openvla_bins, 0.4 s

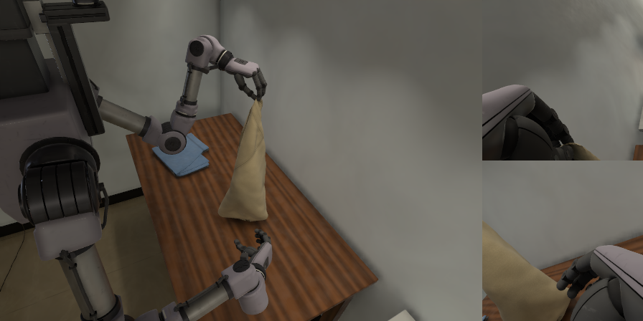R 23 257 922, -49 -26 83, 87 -23 44, 62, tips 15 8 125, 24 86 126, 5 85 125, -14 86 122, -35 82 111. L 48 -210 923, 38 80 46, -85 12 51, 0, tips 17 -47 121, 21 -58 125, 5 -57 125, -11 -52 122, -29 -53 109. Base. Camera 1015, 4 -77 -64

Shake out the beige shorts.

129 122 128 154 131 137 166 128 128 128 128 128 128 128 128 128 128 128 128 128 128 128 142 109 96 124 139 124 0 128 128 128 128 128 128 128 128 128 128 128 128 128 128 128 128 128 128
